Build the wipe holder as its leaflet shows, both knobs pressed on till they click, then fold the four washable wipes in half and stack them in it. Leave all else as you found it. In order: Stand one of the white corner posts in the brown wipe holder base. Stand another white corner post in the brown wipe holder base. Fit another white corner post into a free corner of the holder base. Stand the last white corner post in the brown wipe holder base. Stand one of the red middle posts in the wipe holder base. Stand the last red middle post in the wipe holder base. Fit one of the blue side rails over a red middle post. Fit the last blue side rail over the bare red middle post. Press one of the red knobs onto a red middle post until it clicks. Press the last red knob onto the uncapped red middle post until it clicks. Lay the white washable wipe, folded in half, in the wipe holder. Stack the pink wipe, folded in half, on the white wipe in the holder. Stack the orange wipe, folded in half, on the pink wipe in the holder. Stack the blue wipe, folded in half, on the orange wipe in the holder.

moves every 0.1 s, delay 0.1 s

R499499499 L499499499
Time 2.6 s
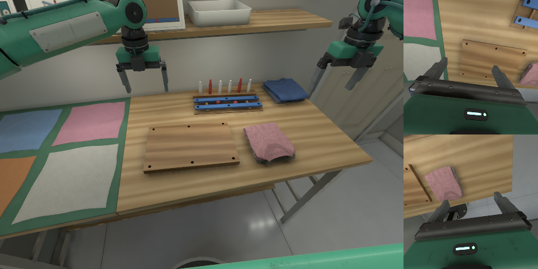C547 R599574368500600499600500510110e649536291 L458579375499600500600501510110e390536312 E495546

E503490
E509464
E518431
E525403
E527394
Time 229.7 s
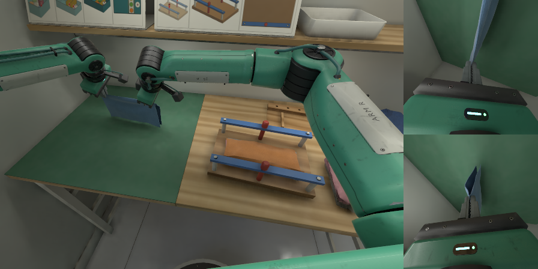C546 R454599384470586541473534410002e561546341 L405597399471586541472534410002e371539297 E494546

hold
hold
hold
hold
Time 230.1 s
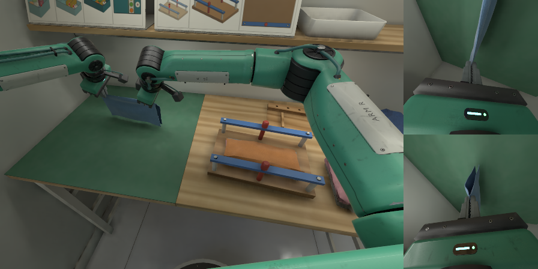C546 R454599384470586541473534410002e561546341 L405597399471586541473534410002e371539297 E494546

hold
hold
hold
hold
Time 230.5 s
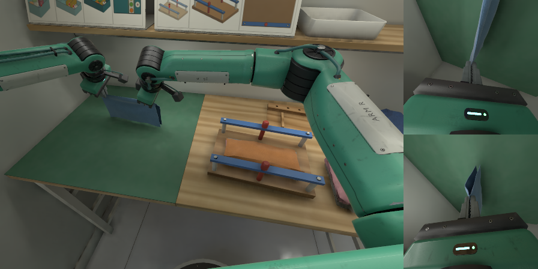C546 R454599384470586541473534410002e561546341 L405597399471586541473534410002e371539297 E494546

hold
hold
hold
hold
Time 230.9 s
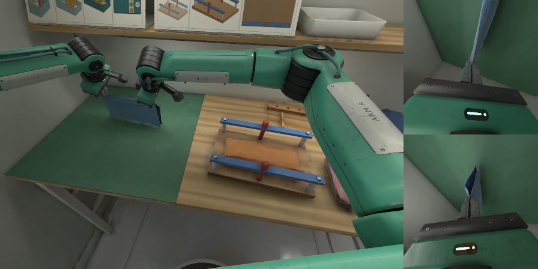C546 R454599384470586541473534410002e561546341 L405597399471586541473534410002e371539297 E494546

R506493494498500500500 L506493493498500500500
R512487488496500501500 L512487487496500501500
R520480482494499501500 L520481481494499501500
R525478479492499501500 L525479477492499501500
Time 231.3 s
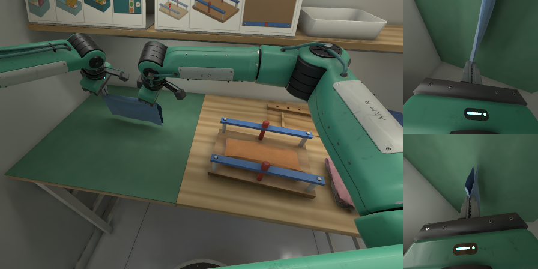C546 R457595381469587538473530409002e564544341 L408594395470587538472530409002e372537297 E494546

R528477477491499501500 L529477476491499501500
R531479476491499500500 L531479475491499501500
R534480477492499500500 L534480476492499501500e517485509
R536482478492499500500 L536482476493499501500e519485510
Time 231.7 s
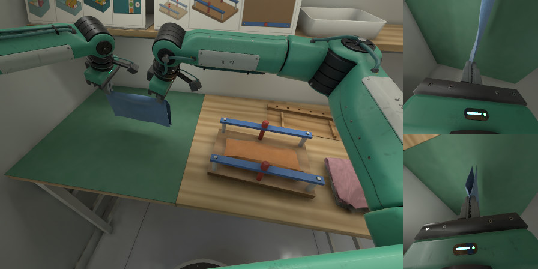C546 R468587372468591527474519405002e576541340 L420586386468591527474519405002e375532299 E494546

R538484479493499500500 L538483476493499501500e520486511
R539485479493499500500 L539485476493499500500e521489512
R540486479494499500500 L540486478494499500500
R542489480494499500500 L541488479495499500500
